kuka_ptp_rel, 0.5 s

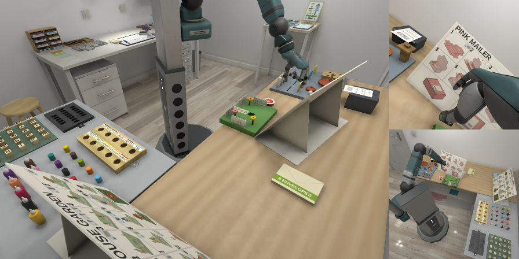R joints 69 48 96 -2 4, 308 -581 956, 5 1 -100, 31 -95 0, 40, tips 15 9 124, 15 84 126, 6 44 74. Torso joints 749. Base. Camera -389 -1205 1357, 27 74 -62, 93 -36 -2

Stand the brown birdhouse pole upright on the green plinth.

PTP_REL {A1 -8.01, A2 4.73, A3 -15.16, A4 10.64, A5 2.69}
GRIP(39.9)
